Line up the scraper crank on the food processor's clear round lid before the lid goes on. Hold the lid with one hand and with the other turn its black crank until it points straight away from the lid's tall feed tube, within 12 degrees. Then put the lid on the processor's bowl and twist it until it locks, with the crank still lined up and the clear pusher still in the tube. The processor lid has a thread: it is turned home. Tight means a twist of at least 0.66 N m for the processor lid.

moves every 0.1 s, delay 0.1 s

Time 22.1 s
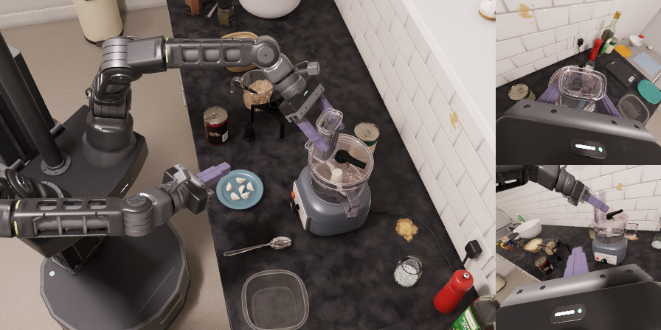C554 R484754429563537569573503432000e357725380 L549755450562567459444500417068e423717482

L499500501500500500500
hold
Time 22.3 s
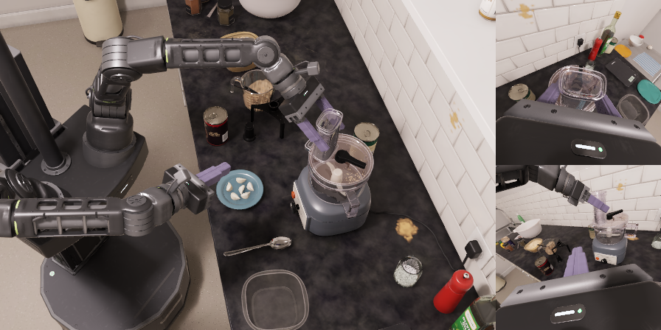C554 R484754429563537569573503432000e357725380 L549755450562567459444500417068e422717481

L499499501499500499500
L499498499497500496500
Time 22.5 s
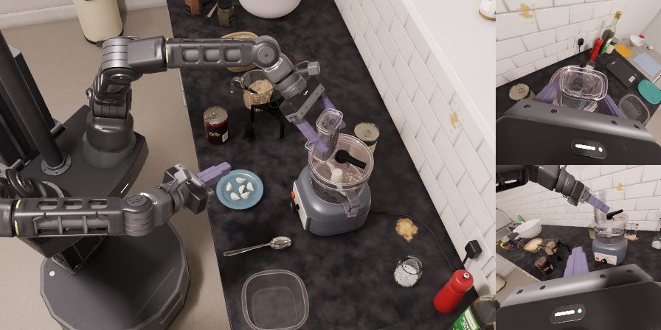C554 R484754429563537569573503432000e357725380 L549755451562567459444500417078e422717482

L499497499495500492500
L499497500494501490500
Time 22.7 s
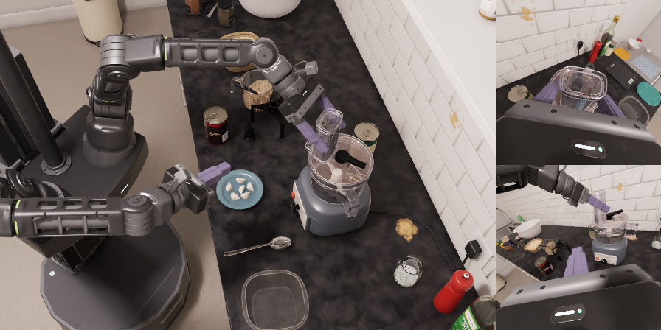C554 R484754429563537569573503432000e357725380 L549755450565563457444500417078e421716482

L499498500493500490500
L499499500496500494500
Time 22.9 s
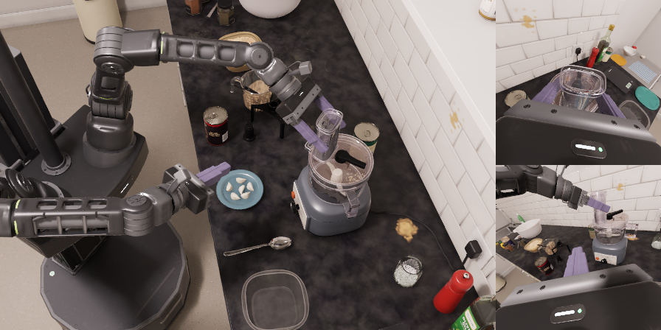C554 R484754429563537569573503432000e357725380 L549754450569555453444500417078e418714486

L499499500499500498500
hold
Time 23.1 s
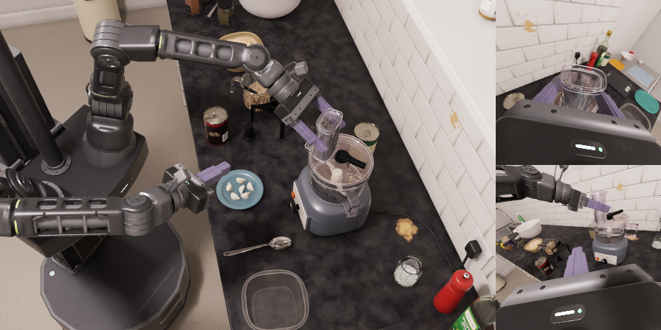C554 R484754429563537569573503432000e357725380 L549754450571552452444500417078e417712489

L499499500500500500460
L499499501500500500460
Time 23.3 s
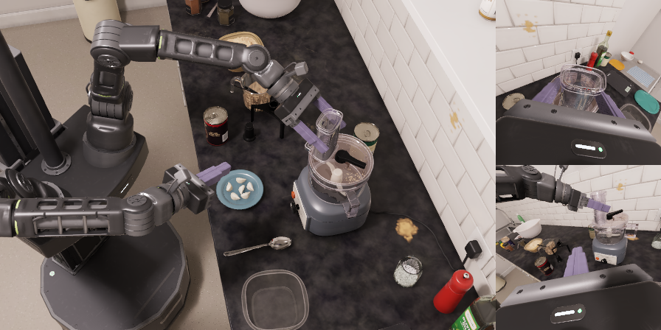C554 R484754429563537569573503432000e357725380 L549754450571552452444500417078e417712490

L499499501500500500460
hold
L498499501500500500460
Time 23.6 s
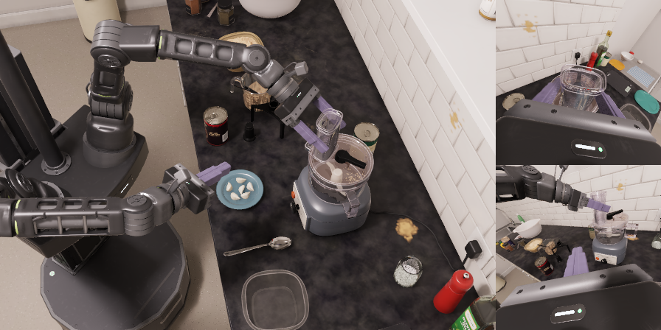C554 R484754429563537569573503432000e357725380 L549754450571552452444500417074e417712489

L498500501500500500490
L499500501500500500490
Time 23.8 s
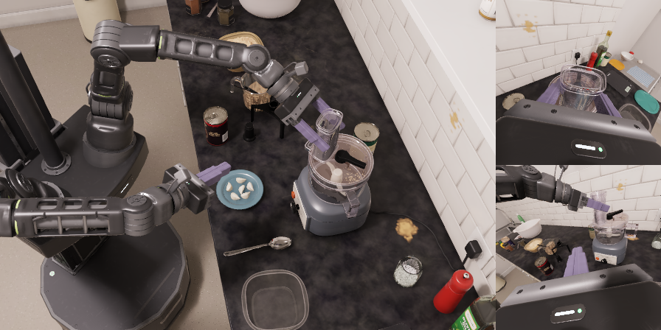C554 R484754429563537569573503432000e357725380 L549754450571552452444500417068e417712490

L499500501500501500490
L499501501500503500500
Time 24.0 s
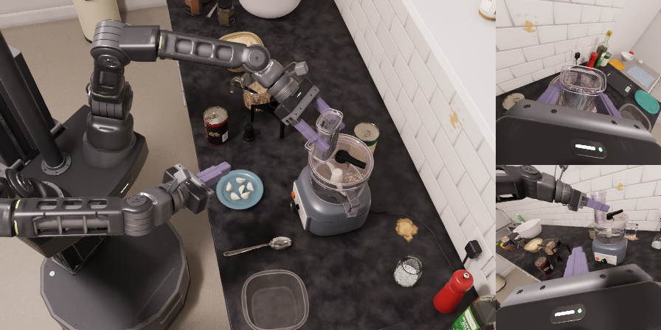C554 R484754429563537568573503432000e357725380 L549754450571552452444500417068e417712490

L499502502500505500500
L499503502500506500500
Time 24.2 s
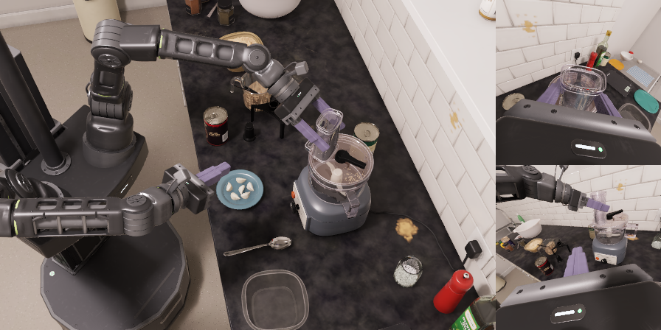C554 R484754429563537568573503432000e357725380 L549754450571552452444500417068e417712490

L499503502500507500500
L500503502500508500500
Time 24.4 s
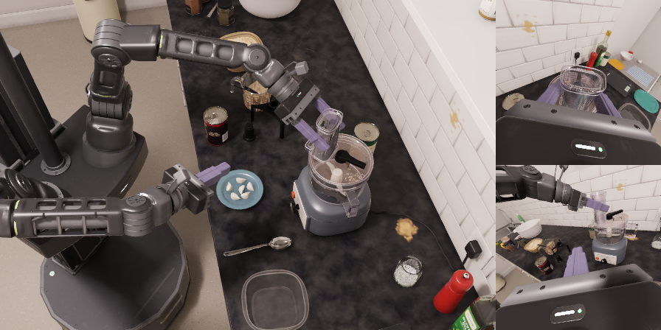C554 R484754429563537569573503432000e357725380 L549754450571552452443500418068e417712490

hold
L500503501500506500500
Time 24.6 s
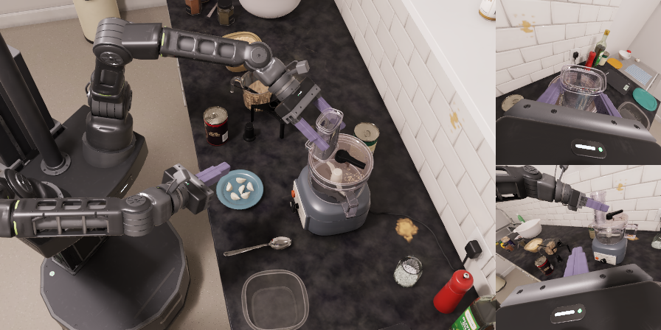C554 R484754429563537569573503432000e357725380 L549754451569552449441500419068e418712491

hold
hold
hold
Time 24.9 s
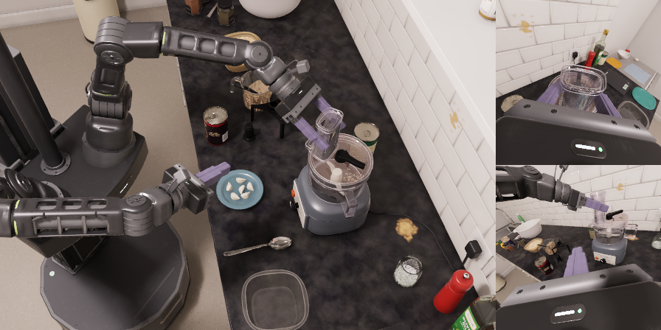C554 R484754429563537569573503432000e357725380 L549754451569552449440500420068e419712492

L499502501500502500532
L498499502500501500500
L491496507500500500500
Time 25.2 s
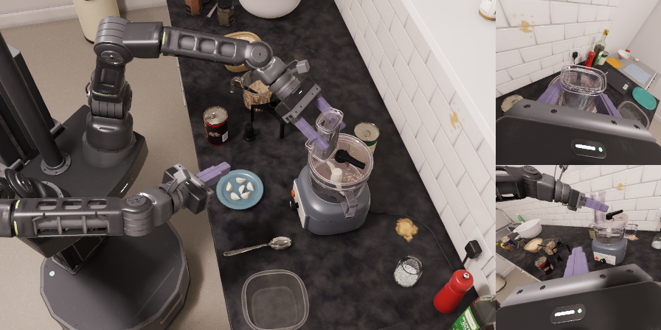C554 R484754429563537569573503432000e357725380 L549754451569552449441500420068e418712492

R498499501500500500540 L482492514
R497498502500500500540 L473487519
